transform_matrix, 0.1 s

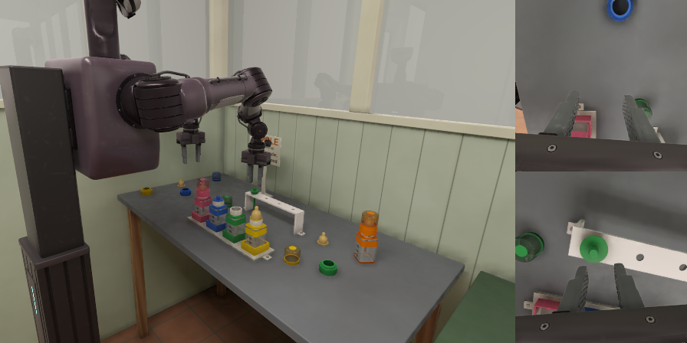R 592 -28 144, 0 0 -100, 25 -97 0, 30. L 470 234 198, 0 -1 -100, 99 -15 0, 50. Base. Camera -276 -826 518, 71 65 -27, 68 -73 4
right matrix: 0.968 0.253 -0.003 0.592 0.253 -0.968 0.000 -0.028 -0.002 -0.001 -1.000 0.144; gripper: 0.030
left matrix: 0.148 0.989 -0.004 0.470 0.989 -0.148 -0.006 0.234 -0.006 -0.003 -1.000 0.198; gripper: 0.050
base: 0.000 0.000 0.000

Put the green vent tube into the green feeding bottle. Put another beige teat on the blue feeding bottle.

right matrix: 0.968 0.253 0.005 0.606 0.253 -0.968 0.001 -0.016 0.005 0.001 -1.000 0.141
left matrix: 0.044 0.999 0.001 0.494 0.999 -0.044 0.004 0.289 0.004 0.000 -1.000 0.197
